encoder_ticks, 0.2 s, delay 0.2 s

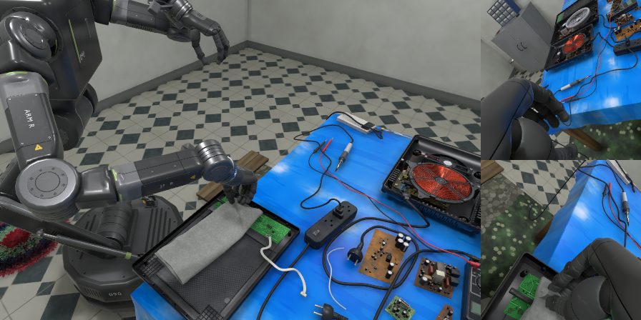R joints 32 56 -40 92 74 -54 -27, 475 -309 41, -3 -4 -100, 71 71 -5, 0, tips 16 35 126, 22 50 126, 4 48 126, -12 47 122, -27 49 109. L joints 72 15 -57 122 37 -105 58, 436 -23 325, 16 -7 -98, -93 33 -17, 28, tips 15 -25 124, 21 -68 125, 4 -68 125, -12 -69 122, -28 -71 109. Torso joints 265. Camera 428 -914 667, 8 77 -63, 99 -10 0
2411,2681,1594,3095,2895,1435,1737,0,16,35,126,22,50,126,4,48,126,-12,47,122,-27,49,109,2865,2223,1403,3436,2466,857,2711,28,15,-25,124,21,-68,125,4,-68,125,-12,-69,122,-28,-71,109,265

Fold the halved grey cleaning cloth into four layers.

2414,2677,1592,3094,2892,1433,1740,34,15,20,124,21,70,124,5,72,125,-13,71,122,-28,70,110,2865,2223,1403,3436,2466,856,2711,28,15,-25,124,21,-68,125,4,-69,125,-12,-68,122,-28,-70,110,265
